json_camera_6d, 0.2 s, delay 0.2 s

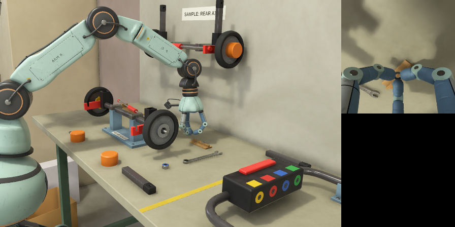R 81 80 1207, 5 99 16, 68 -15 72, 10, tips 0 -14 133, 11 6 133, -11 6 133. Base. Camera 422, 2 -97 -25
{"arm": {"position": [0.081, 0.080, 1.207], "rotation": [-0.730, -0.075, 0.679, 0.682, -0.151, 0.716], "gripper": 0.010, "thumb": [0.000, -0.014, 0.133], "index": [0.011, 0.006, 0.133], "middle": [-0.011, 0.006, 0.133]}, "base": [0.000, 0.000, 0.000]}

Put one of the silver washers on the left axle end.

{"arm": {"position": [0.041, 0.061, 1.195], "rotation": [-0.902, 0.164, 0.400, 0.396, -0.059, 0.916], "gripper": 0.000, "thumb": [0.000, -0.010, 0.131], "index": [0.006, 0.003, 0.129], "middle": [-0.005, 0.003, 0.129]}, "base": [0.000, 0.000, 0.000]}
